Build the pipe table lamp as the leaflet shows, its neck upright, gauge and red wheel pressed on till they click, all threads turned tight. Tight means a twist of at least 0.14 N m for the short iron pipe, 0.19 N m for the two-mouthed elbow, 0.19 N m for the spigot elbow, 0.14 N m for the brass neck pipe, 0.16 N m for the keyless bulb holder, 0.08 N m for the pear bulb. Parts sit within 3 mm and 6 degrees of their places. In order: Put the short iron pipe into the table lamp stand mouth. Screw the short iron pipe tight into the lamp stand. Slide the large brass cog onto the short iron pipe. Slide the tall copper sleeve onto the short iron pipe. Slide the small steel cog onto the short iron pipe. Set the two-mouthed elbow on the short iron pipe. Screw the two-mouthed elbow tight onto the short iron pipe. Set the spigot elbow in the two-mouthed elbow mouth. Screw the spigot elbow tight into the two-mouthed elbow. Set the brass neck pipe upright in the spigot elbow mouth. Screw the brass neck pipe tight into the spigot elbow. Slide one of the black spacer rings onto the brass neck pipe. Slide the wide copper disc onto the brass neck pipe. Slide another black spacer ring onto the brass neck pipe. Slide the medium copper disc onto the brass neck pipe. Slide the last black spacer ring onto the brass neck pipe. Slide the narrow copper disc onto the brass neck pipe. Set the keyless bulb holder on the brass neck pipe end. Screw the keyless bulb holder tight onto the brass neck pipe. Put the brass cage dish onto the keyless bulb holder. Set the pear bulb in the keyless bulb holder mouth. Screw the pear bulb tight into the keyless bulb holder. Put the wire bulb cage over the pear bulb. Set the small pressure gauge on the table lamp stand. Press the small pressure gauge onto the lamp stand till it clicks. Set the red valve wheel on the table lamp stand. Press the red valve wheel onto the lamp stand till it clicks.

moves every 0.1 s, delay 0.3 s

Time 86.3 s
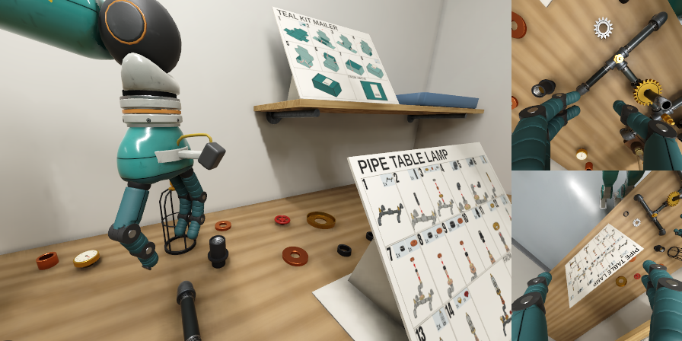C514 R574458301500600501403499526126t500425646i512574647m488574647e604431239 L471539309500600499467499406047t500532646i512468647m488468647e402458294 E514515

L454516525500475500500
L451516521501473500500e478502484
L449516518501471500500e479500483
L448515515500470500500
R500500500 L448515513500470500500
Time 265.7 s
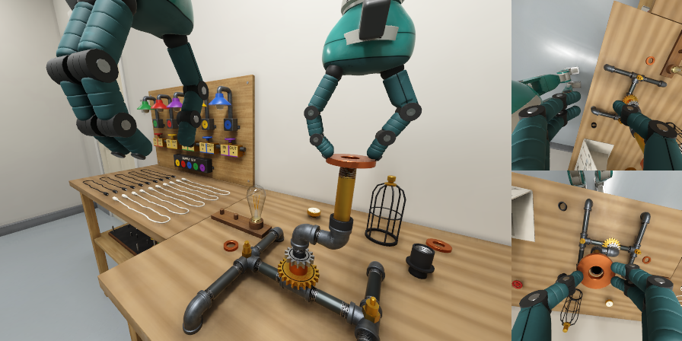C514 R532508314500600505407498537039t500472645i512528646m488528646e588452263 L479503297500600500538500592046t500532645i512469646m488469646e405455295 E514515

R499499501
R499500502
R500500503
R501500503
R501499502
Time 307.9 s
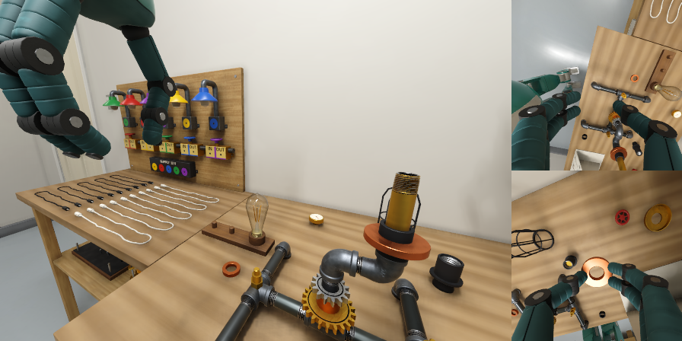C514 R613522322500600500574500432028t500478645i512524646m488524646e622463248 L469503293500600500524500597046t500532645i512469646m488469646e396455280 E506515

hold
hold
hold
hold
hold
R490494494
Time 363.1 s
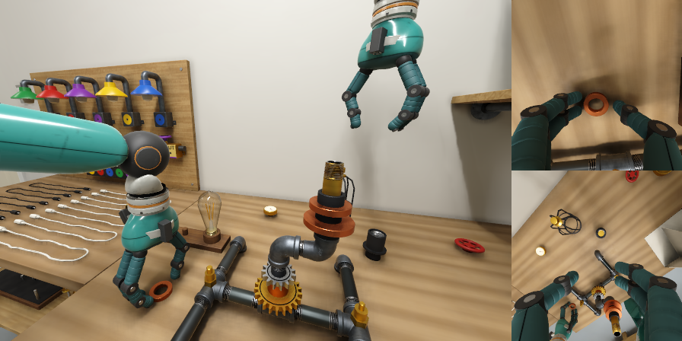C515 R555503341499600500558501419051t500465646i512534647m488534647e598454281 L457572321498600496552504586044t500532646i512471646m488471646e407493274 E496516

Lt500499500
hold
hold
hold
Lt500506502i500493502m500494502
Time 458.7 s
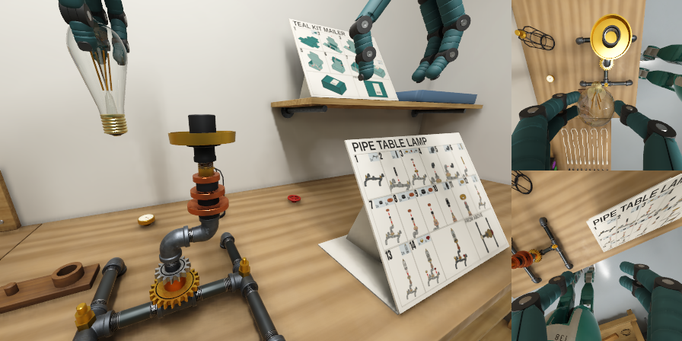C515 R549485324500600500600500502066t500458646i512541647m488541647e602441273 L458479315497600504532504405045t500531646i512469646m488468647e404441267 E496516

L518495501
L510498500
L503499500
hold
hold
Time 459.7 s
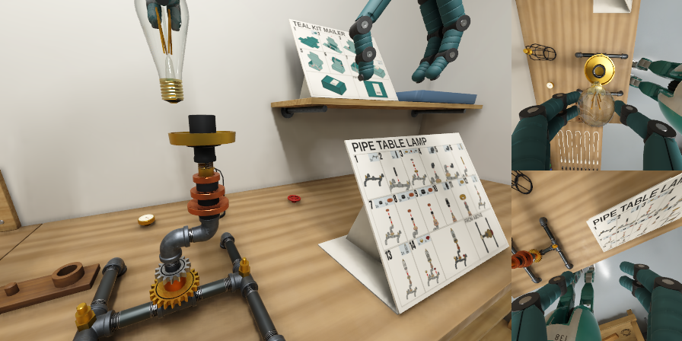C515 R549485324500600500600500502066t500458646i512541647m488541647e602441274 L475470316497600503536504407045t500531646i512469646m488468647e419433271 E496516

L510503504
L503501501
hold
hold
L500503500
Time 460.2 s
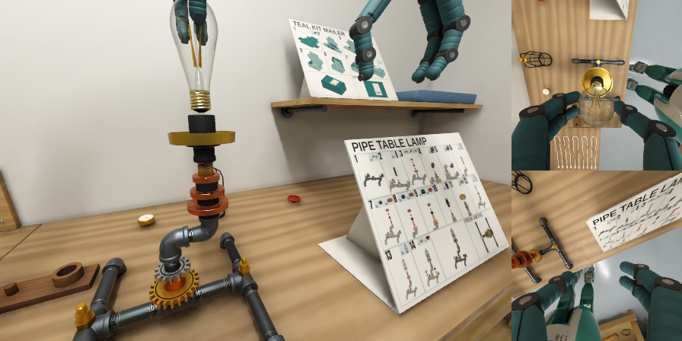C515 R549485324500600500600500502066t500458646i512541647m488541647e602441274 L483473319499600500536500407045t500531646i512469646m488468647e427435274 E496516

L500506499
L500507499
L500506500
hold
L500501500
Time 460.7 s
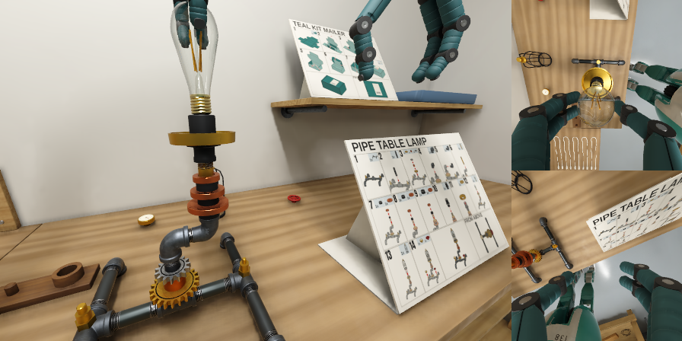C515 R549485324500600500600500502066t500458646i512541647m488541647e602441274 L483475319499600500536501407045t500531646i512469646m488468647e426436275 E496516

hold
hold
L500501500
L500503500
hold
hold
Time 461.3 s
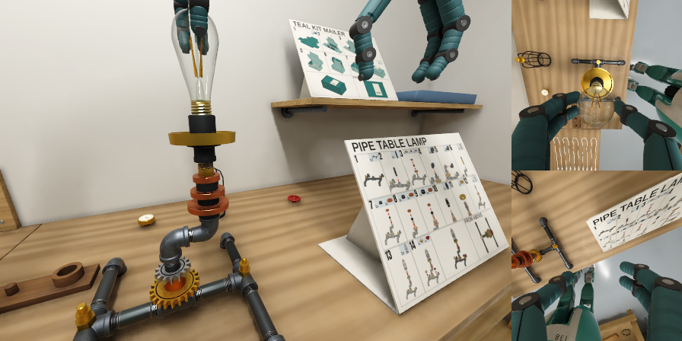C515 R549485324500600500600500502066t500458646i512541647m488541647e602441274 L483476319499600500536500407045t500531646i512469646m488468647e426437275 E496516

L499502500500521500500
L499502500500543500500e498505501
L499502500501551500500
L499502500501552500500e498501500
L499502500500552501500e498497498
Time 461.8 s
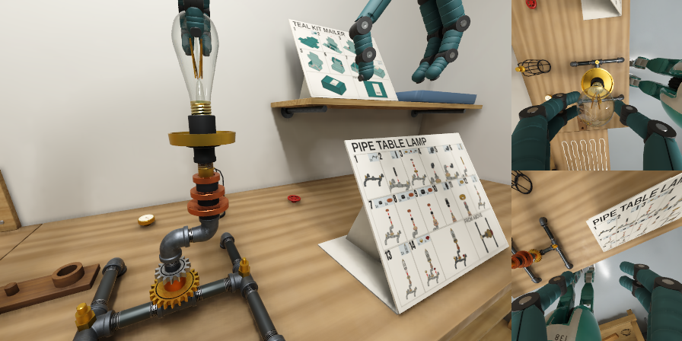C515 R549485324500600500600500502066t500458646i512541647m488541647e602441274 L483476319500600500516500401045t500531645i512469646m488468647e425438275 E496516

L499502500500552501500
L499502500500552500500
L499502500500553500500e498501500
L499502500501553500500e499496498
L500502500501553500500
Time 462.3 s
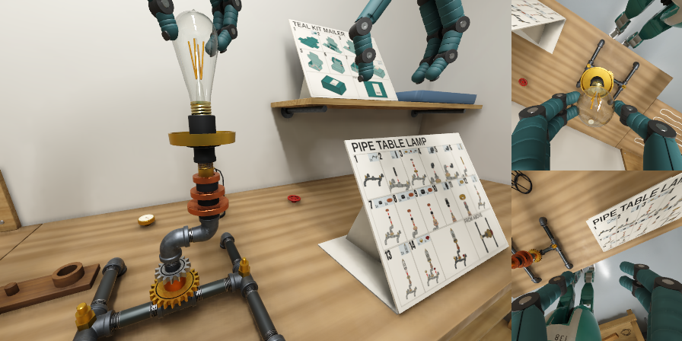C515 R549485324500600500600500502066t500458646i512541647m488541647e602441274 L482476319500600501428500430045t500531645i512469646m488468647e425438275 E496516

L500502500500552501500
L500502501500552501500e500498500
L500502500500552501500
L499502500500552501500e500501500
L500502500501552501500
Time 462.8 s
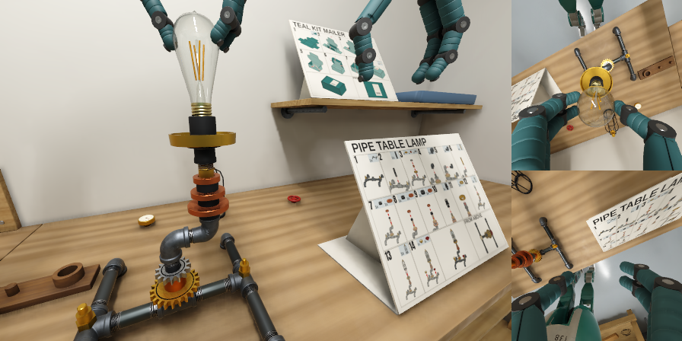C515 R549485324500600500600500502066t500458646i512541647m488541647e602441273 L482477319501600501402501521045t500531645i512470646m488469647e424440276 E496516

L500502500501552500500e500497498
L500502500500552500500
L500501501501552501500e501502501
L500501501501552501500e501497499
L501500500501552501500e501495499
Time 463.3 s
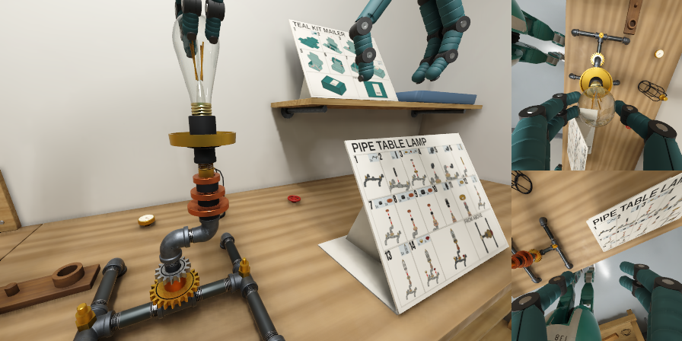C515 R549485324500600500600500502066t500458646i512541647m488541647e602441274 L482477319501600500462501592045t500532646i512470646m488469646e424440276 E496516

L501499500501552500500
L500498500501548500500
L500498500501530500500
L500498500501511500500
hold
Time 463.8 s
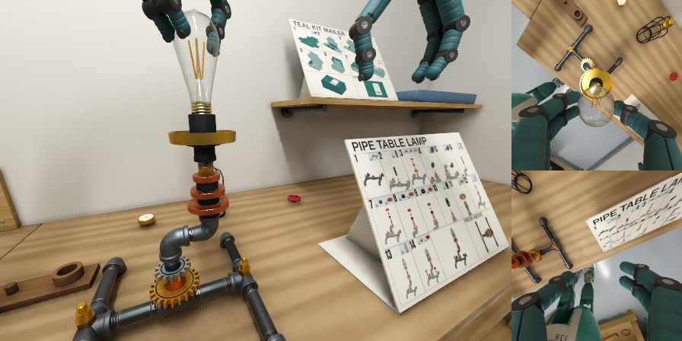C515 R549485324500600500600500502066t500458646i512541647m488541647e602441274 L482476319500600499555501584045t500532646i512470646m488469646e425439276 E496516

hold
L500499500t500491498i500506499m500507499
L500499500500498500500t500497500i500502500m500502500e500496498
L500499499500492500500t500501500i500499500m500499500e500496497
L500499499500483500500t500502500i500498500m500498500
L500500500500467500500t500503500i500496500m500497500
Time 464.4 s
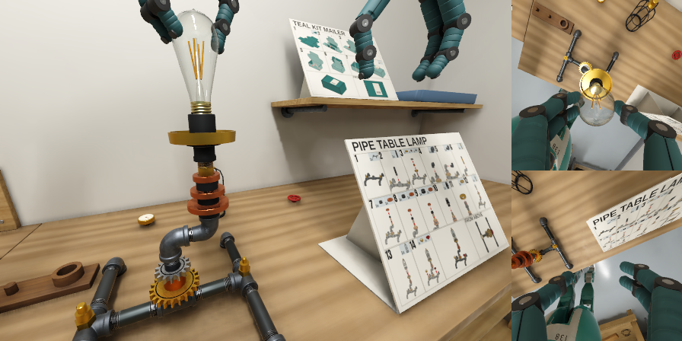C515 R549484324500600500600500502066t500458646i512541647m488541647e602441274 L482476319500600500569500573045t500532646i512470646m488469647e425440276 E496516

L500502501499453500500t500504500i500495500m500495500e499495498
L500501501500448499500t500507500i500493500m500494500
L500500500500446500500t500505500
L499499499500445500500e500491495
L500500499500445500500
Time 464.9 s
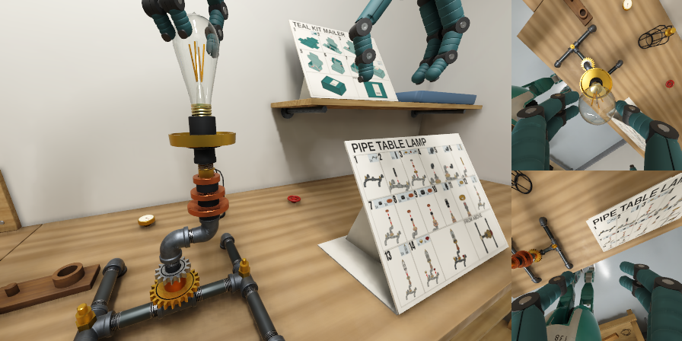C515 R549485324500600500600500502066t500458646i512541647m488541647e602441274 L482476319500600500528500596053t500536646i512466646m488466647e425439275 E496516

L499500500500446500500
L499502501499446499500e500492497
L500500500500446499500
L500499499500446500500
L501499499500446500500e502491495
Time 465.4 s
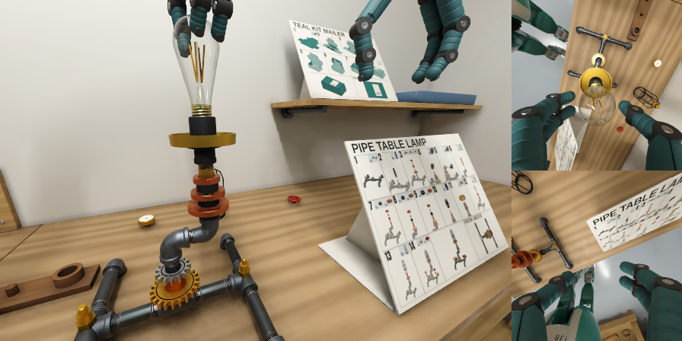C515 R549485324500600500600500502066t500458646i512541647m488541647e602441274 L482477319500600501433499575062t500541646i512461646m488462647e425435274 E496516

L500500500499445500500
L500500500500445499500e503490495
L500501500500446500500
L500500499500446500500
L501501499499446499500e504490495
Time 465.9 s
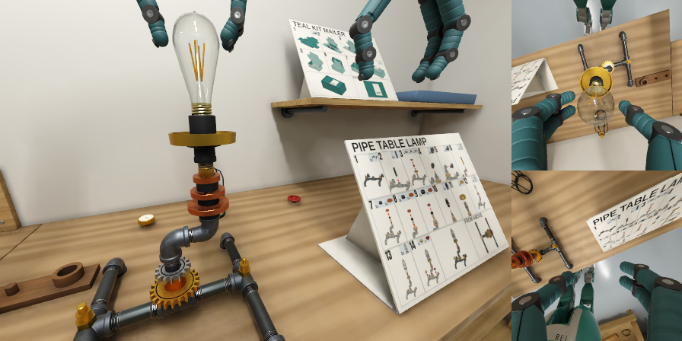C515 R549485324500600500600500502066t500458646i512541647m488541647e602441274 L482476319500600501402500482062t500541646i512461646m488462647e426430271 E496516

L501500500500446499500
L501499500500446500500
L500500500500445500500e506490495
L500500500500449500500t500496500i500504501m500504500
L500500500500468500500t500495500i500505501m500505500
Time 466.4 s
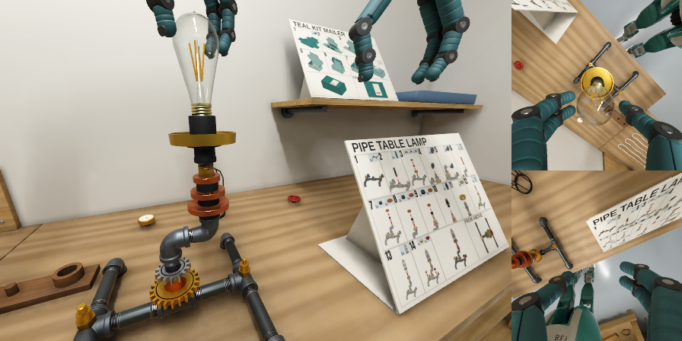C515 R549485324500600500600500502066t500458646i512541647m488541647e602441274 L482477318500600501463501407062t500541646i512461646m488462647e427425268 E496516

Lt500495500i500505500m500505500
Lt500495500i500506500m500505500
L500500500500500500500t500494500i500506500m500505500
Lt500494500i500505500m500505500
Lt500499500i500500499m500506500
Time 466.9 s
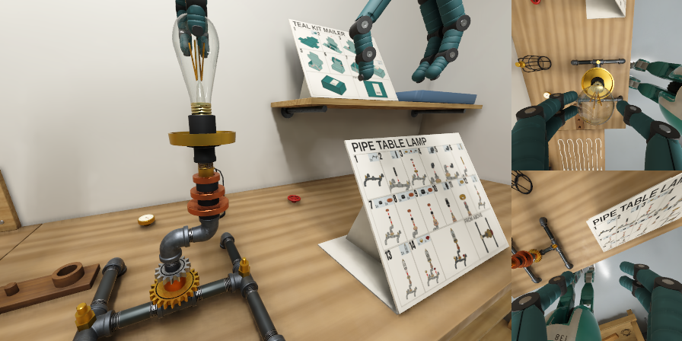C515 R549485324500600500600500502066t500458646i512541647m488541647e602441274 L482476319499600500531501405054t500536646i512465647m488466647e429421266 E496516

Lt500496499i500503499m500502499
Lt500492498i500507499m500505499
Lt500487497i500510498m500508498
L500500500500504500500m500509498
L500500500500521500500t500488497i500510498m500509498
L500500500500540500500e496506503
L500500500500549500500m500509498
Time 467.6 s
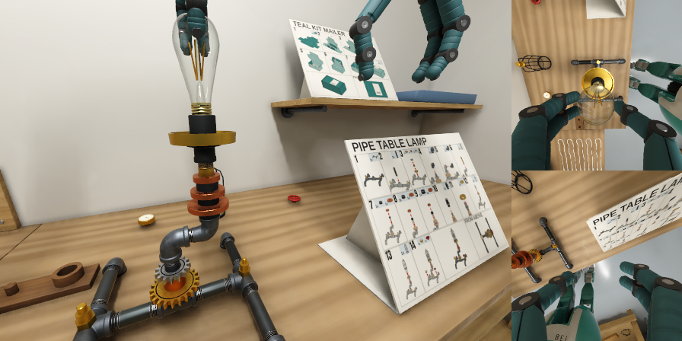C515 R549485324500600500600500502066t500458646i512541647m488541647e602441274 L482476319499600500531501405046t500532646i512469647m488469647e429421266 E496516

L500500500500551500500
L499500500500552500500e496508505
L499500500500551500500
L500500500500551501500
L500500500500551501500e498508504
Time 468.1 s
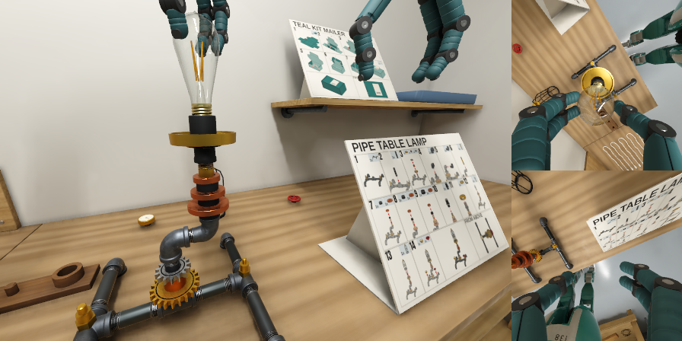C515 R549485324500600500600500502066t500458646i512541647m488541647e602441274 L482477319500600501463501407045t500531646i512469647m488470647e427426269 E496516

L500500500500551500500
L499500500500551500500
L499501500500551500500e498507504
L500501500501551501500
L500500500501551501500
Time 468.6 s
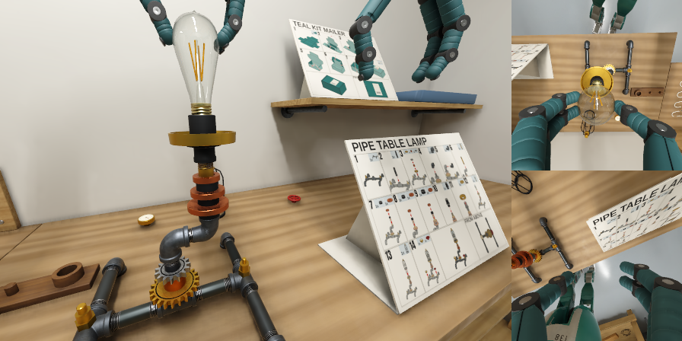C515 R549485324500600500600500502066t500458646i512541647m488541647e602441274 L482477319500600501403500476045t500531646i512469646m488470647e425430271 E496516

L500501500500551501500e501508504
L500501500500551501500
L500501500501552500500
L500501501501551500500e500506503
L500501500501552501500
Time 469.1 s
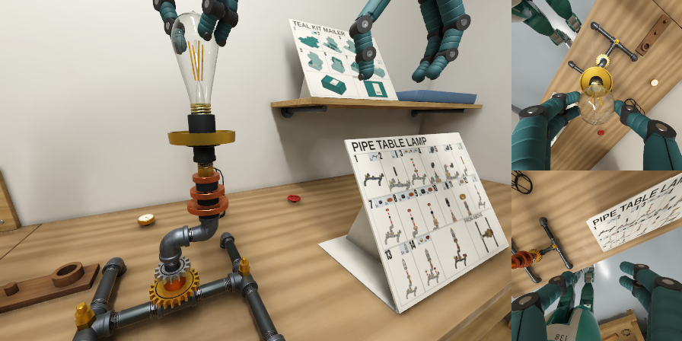C515 R549485324500600500600500502066t500458646i512541647m488541647e602441274 L482477319501600500424500565045t500532646i512469646m488470646e424434273 E496516

L500501500501552501500
L500501500500551500500e500506503
L500501500501551500500
L500501500501548500500
L500500500501530500500
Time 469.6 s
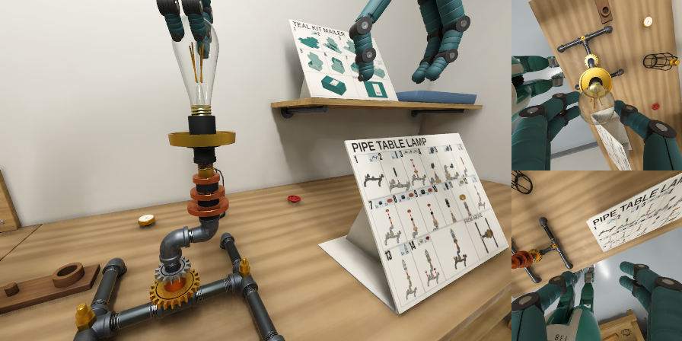C515 R549485324500600500600500502066t500458646i512541647m488541647e602441274 L482477319501600500511500599045t500532646i512469646m488470646e425439275 E496516

hold
hold
L500501500500500500500
hold
hold
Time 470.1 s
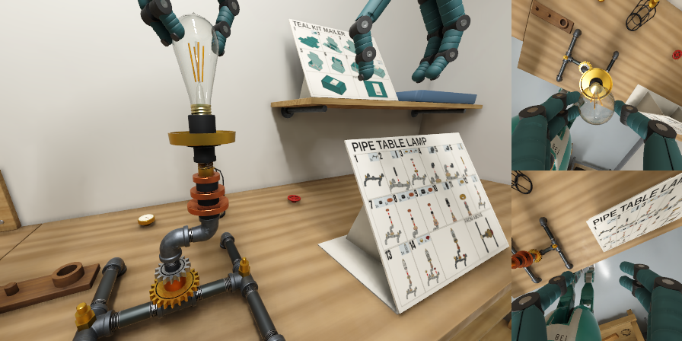C515 R549485324500600500600500502066t500458646i512541647m488541647e602441274 L482477319500600500569500573045t500532646i512469646m488470646e425441277 E496516

L500500500500499500500t500491498i500507499m500506499
L500500500500498500500t500497500i500502500m500502500
L500501500500492500500t500501500i500499500m500499500
L500501500500483500500t500502500i500498500m500498500e498495497
L499501500500468500500t500503500i500497500m500497500
L499500500500453500500t500504500i500496500m500496500
L500499500500447500500t500506500i500494500m500493500e499493496
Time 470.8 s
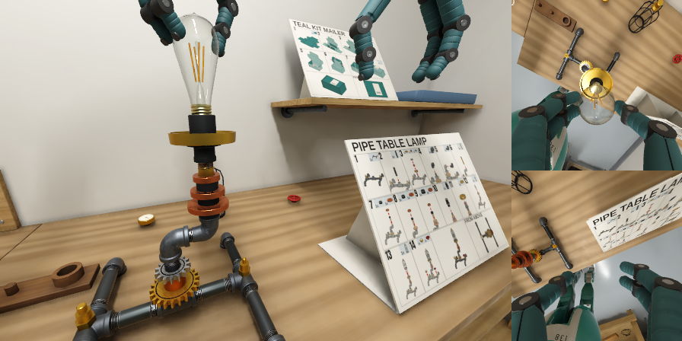C515 R549485324500600500600500502066t500458646i512541647m488541647e602441274 L483477319500600499562501578048t500533646i512468646m488469646e425441277 E496516

L500499500500446500500
L499500500500445500500t500503500
L500501500500446500500e499492496
L500500500500445500500i500499500
L500499500500445500500
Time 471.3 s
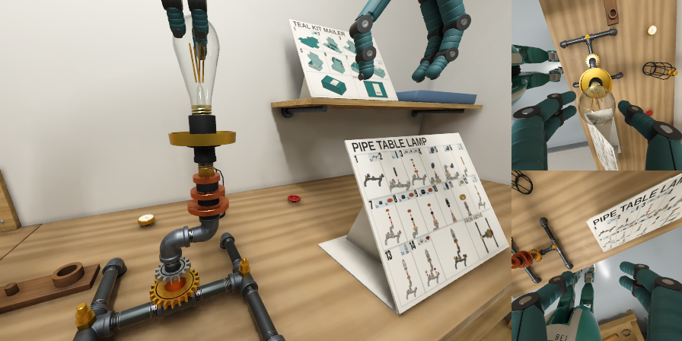C515 R549485324500600500600500502066t500458646i512541647m488541647e602441274 L482477319500600500479500598061t500540646i512462646m488462646e425437275 E496516

L500500500500445500500e501491495
L500500500500446499500
L500500499500446499500
L499501500499446500500e502491495
L500500500499446500500
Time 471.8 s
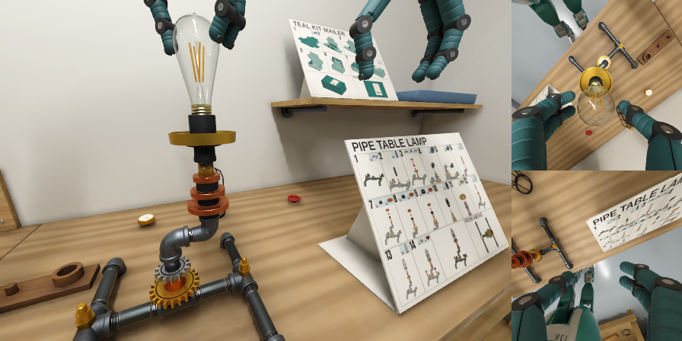C515 R549485324500600500600500502066t500458646i512541647m488541647e602441274 L482477319500600501405500532062t500540646i512461646m488462646e425433273 E496516

L501499500500445500500
L501500500500445500500e503490494
L500500500500446500500
L500500500500446500500
L501500500500446499500e504490494
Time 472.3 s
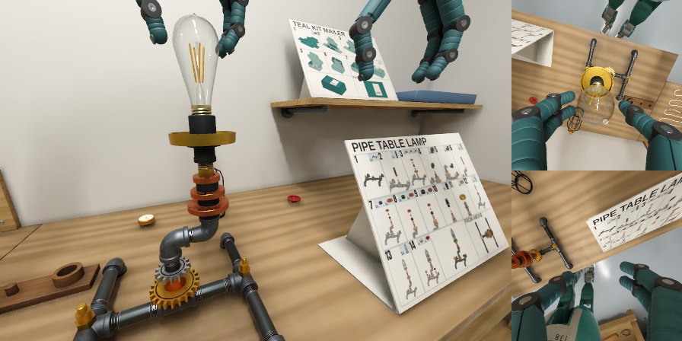C515 R549485324500600500600500502066t500458646i512541647m488541647e602441274 L482477319500600501423500437062t500540646i512461646m488461646e426429270 E496516

L501499500500446499500
L500499500500449500500t500496499i500504500m500504500
L500501500500468500500t500495499i500505500m500505500
L500501500500488500500t500495500i500505500m500505500
Lt500495500i500505500m500505500
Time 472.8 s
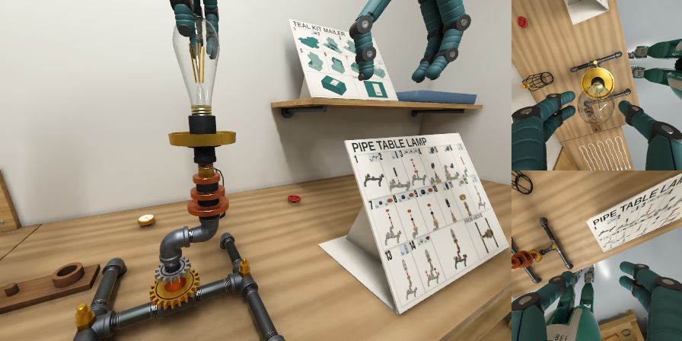C515 R549485324500600500600500502066t500458646i512541647m488541647e602441273 L482477319500600501512501401062t500540646i512461646m488462646e428423267 E496516

Lt500495500i500505500m500505500
L500500500500501500500t500495500i500505500m500505500
Lt500501500i500500501m500505500
L500500500t500498500i500502500m500501500
Lt500493499i500505499m500504499
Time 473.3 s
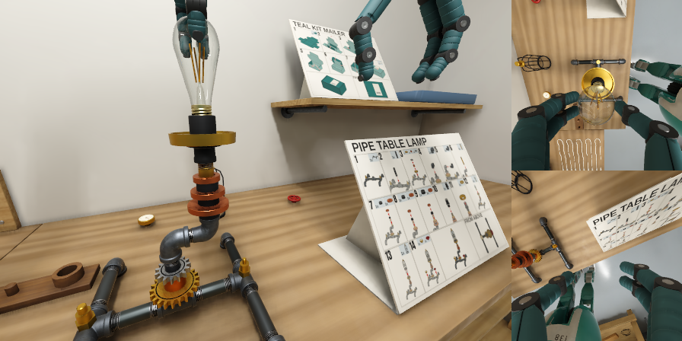C515 R549485324500600500600500502066t500458646i512541647m488541647e602441274 L482477319499600500531501405048t500533645i512468647m488469647e429422267 E496516

Lt500488497i500508498m500507498
L500500500500504500500t500488497i500508498m500508498e501498499
L500500500500521500500t500488497i500509498m500509498e499501500
L500500500500540500500i500510498
L500500500500549500500
L499500500500551500500e495508505
L499500500500552500500
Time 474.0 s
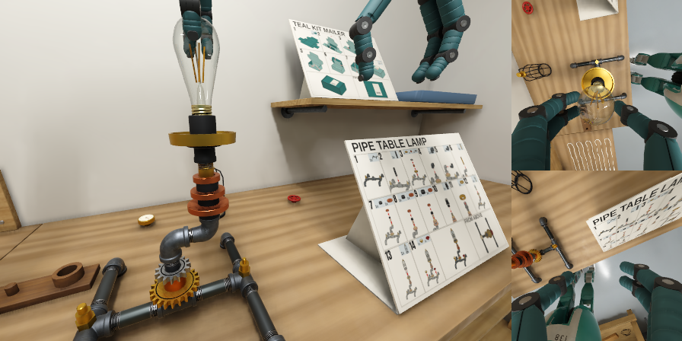C515 R549485324500600500600500502066t500458646i512541647m488541647e602441274 L482477319499600501510501400045t500532645i512469647m488470646e429423267 E496516

L500500500500551500500
L500500500500551500500e497507503
L499500500501551500500
L499500500501551501500
L500500500500551501500
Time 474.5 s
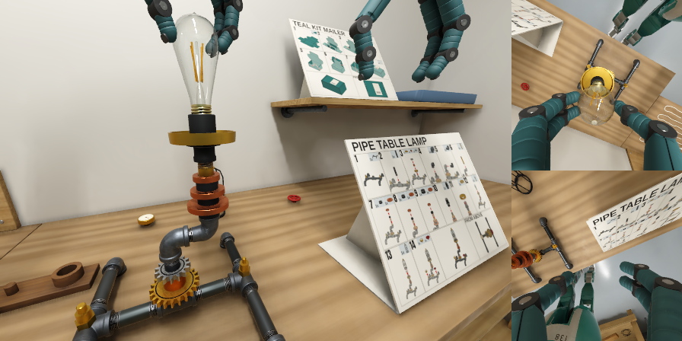C515 R549485324500600500600500502066t500458646i512541647m488541647e602441274 L482477319500600501425501434045t500532645i512469647m488470646e426428270 E496516

L500500500500551501500e500507504
L499501500500551501500
L500501500500551500500
L500501500500551500500e500507504
L500501501500551501500
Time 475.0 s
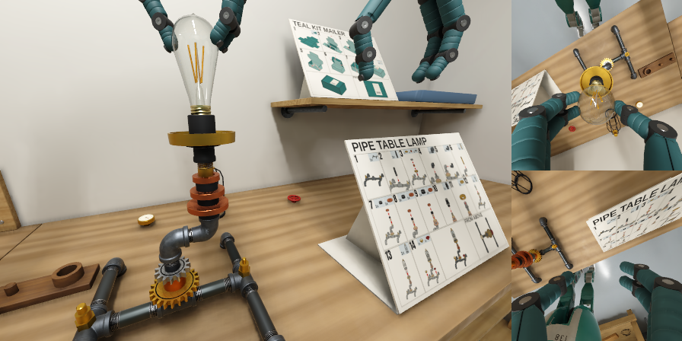C515 R549485324500600500600500502066t500458646i512541647m488541647e602441273 L482477319500600501403500524045t500532645i512469646m488470646e424432272 E496516

L500501500501552501500
L500501500501551500500e499506503
L499501500501551500500
L499501500501551501500
L500501500501552501500e501505502
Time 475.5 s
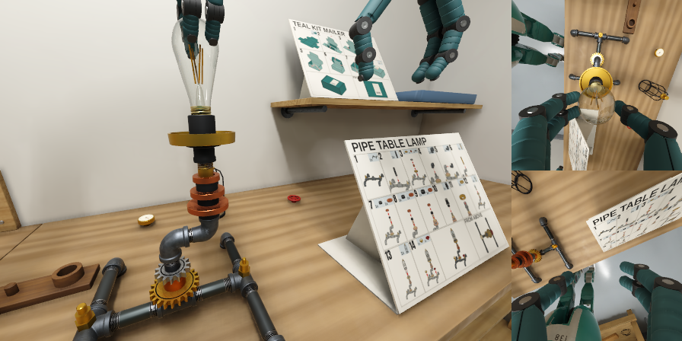C515 R549485324500600500600500502066t500458646i512541647m488541647e602441274 L482477319501600500464501593045t500532645i512469646m488471646e424437274 E496516

L500501501501551500500
L500501500501548500500
L500501500500530500500
L500500500500511500500
hold
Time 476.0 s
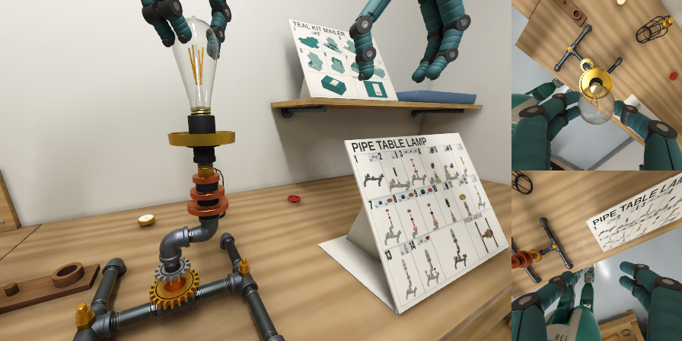C515 R549485324500600500600500502066t500458646i512541647m488541647e602441274 L482478319500600499554500584045t500532645i512469646m488471646e425440276 E496516

hold
Lt500494499i500504500m500504500
L500500500500498500500t500499500i500501500m500501500
L500500500500492500500t500501500i500499500m500499500
L499501500500483500500t500503500i500497500m500497500
L499501501500467500500t500503500i500496500m500496500e498494497
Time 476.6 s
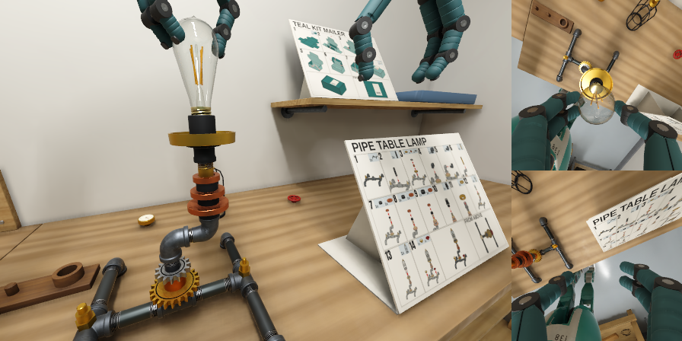C515 R549485324500600500600500502066t500458646i512541647m488541647e602441274 L482477319500600499569500573046t500532645i512469647m488470646e425441277 E496516

L499500501500453500500t500506500i500493500m500492500
L500499500500447500500
L500500499500446500500e499492496
L500500500500446500500
L500500500500445500500
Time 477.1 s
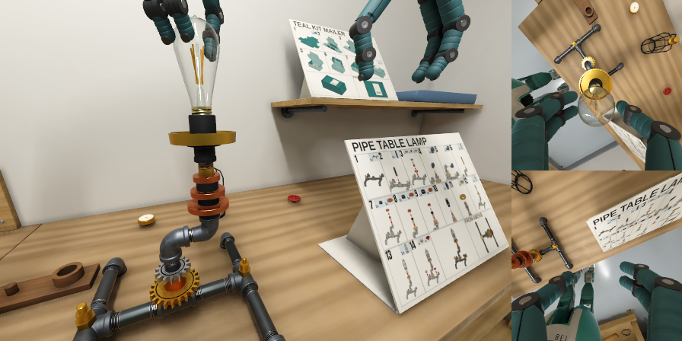C515 R549485324500600500600500502066t500458646i512541647m488541647e602441274 L482478319500600500518500598057t500538645i512464647m488464646e425439276 E496516

L500500500500446500500e500492496
L500500500500446500500
L500500500500446499500e500490495
L500500500500445499500
L499499499499445500500
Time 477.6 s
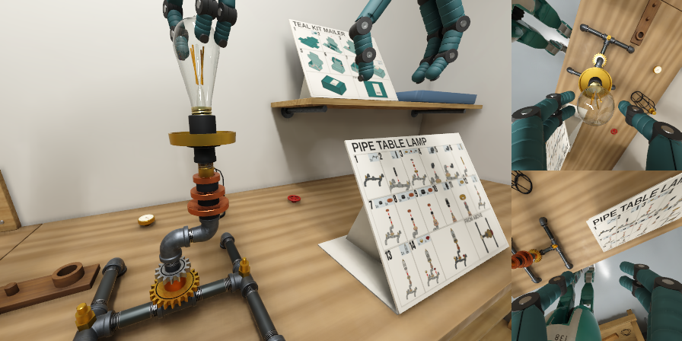C515 R549485324500600500600500502066t500458646i512541647m488541647e602441274 L482478319500600501426500568062t500540645i512461647m488461646e424435274 E496516

L500500500499445500500e502491495
L501500500500446500500
L500500500500446500500
L500500500500446500500e503490494
L500500500500445500500
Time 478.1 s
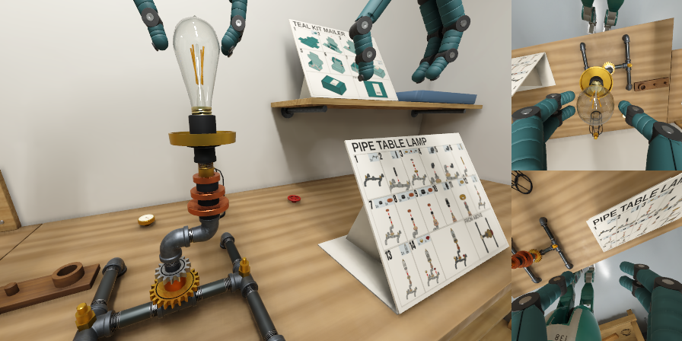C515 R549485324500600500600500502066t500458646i512541647m488541647e602441274 L482478319500600501404500473062t500540645i512461647m488461646e425431271 E496516

L501500500500445499500
L500501500500446499500e504491495
L500500500500446500500
L501499500500449500500t500496500i500504500m500504500
L501501500499468500500t500495500i500505500m500505500
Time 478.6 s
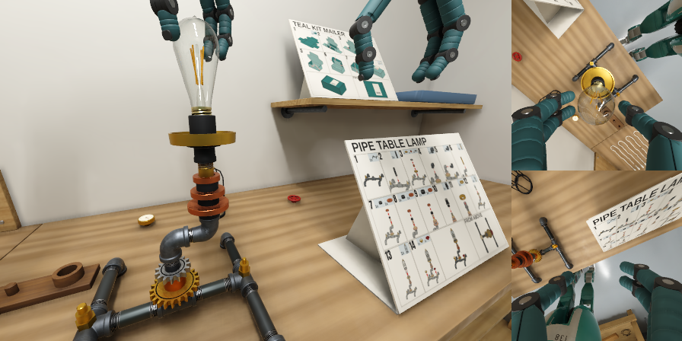C515 R549485324500600500600500502066t500458646i512541647m488541647e602441274 L482478319500600501473501404062t500540645i512461647m488461646e427426269 E496516

L500500500500489500500t500495500i500505500e502496498
Lt500495500i500505500m500505500
Lt500495500i500505500m500505500
L500499500500500500500t500495500i500505500m500505500
Lt500501500i500501500m500505500
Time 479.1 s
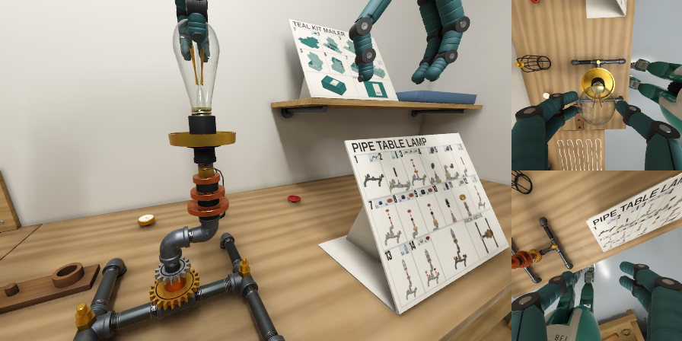C515 R549485324500600500600500502066t500458646i512541647m488541647e602441273 L482478319499600500531501405053t500535645i512466647m488466646e429423267 E496516

Lt500497499i500502499m500501500
Lt500492498i500505499m500504499
Lt500487497i500508498m500506498
L500500500500503500500m500507499
L499500500500520500500t500488498i500509499m500508499
L499500500500539500500
L499501500500547500500e495507504
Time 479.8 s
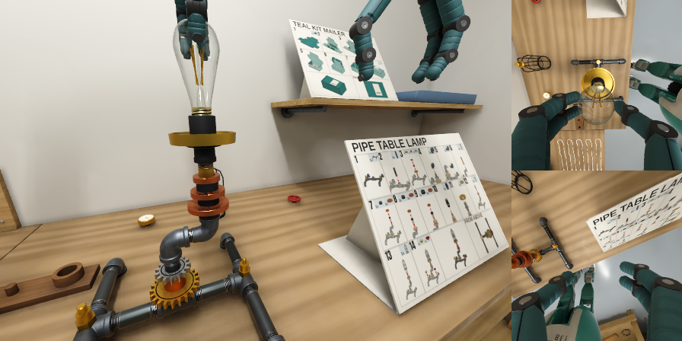C515 R549485324500600500600500502066t500458646i512541647m488541647e602441274 L482478319499600500531501405046t500532645i512469646m488469646e429422267 E496516

L499501500500548500500i500509498m500508498
L500500500500549500500
L500501500500549500500e497508504
L499501500500549500500
L499500500500549501500
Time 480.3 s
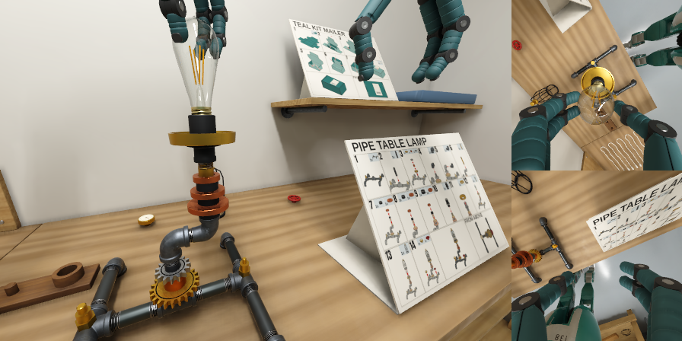C515 R549485324500600500600500502066t500458646i512541647m488541647e602441274 L482478319500600501467501406045t500532645i512469647m488469647e427426269 E496516

L499501501500549501500e498508505
L500501501500549500500
L500501500500549500500
L499500500501549501500e499507503
L499501500501548501500
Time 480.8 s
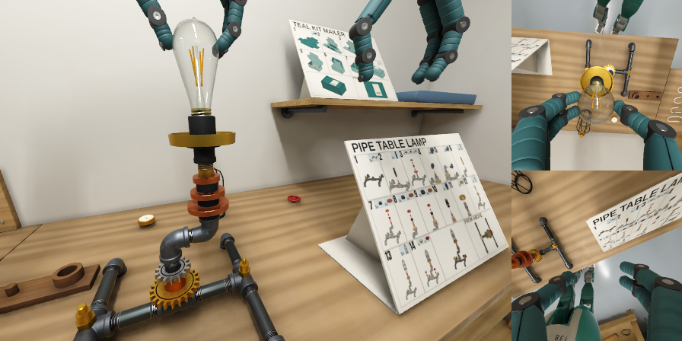C515 R549485324500600500600500502066t500458646i512541647m488541647e602441274 L482478319500600501405500469045t500532646i512469646m488470646e425430271 E496516

L500501500500548501500
L500502500500549501500e500506504
L500501501500549500500
L499501500500549500500
L499501500501549501500e500506502
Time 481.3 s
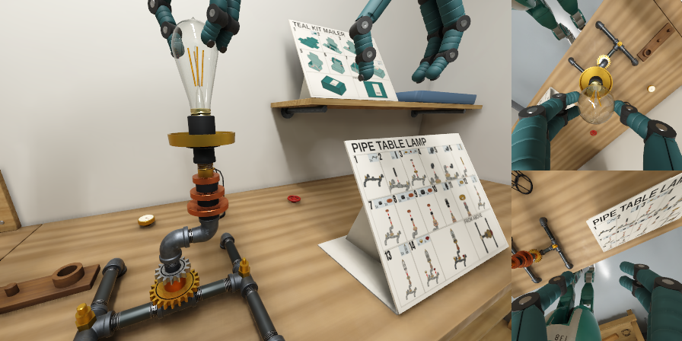C515 R549485324500600500600500502066t500458646i512541647m488541647e602441274 L482478319501600501417500556045t500531646i512469646m488470646e424435274 E496516

L500501500501549501500
L500501500501545500500
L499502501500529500500
hold
hold
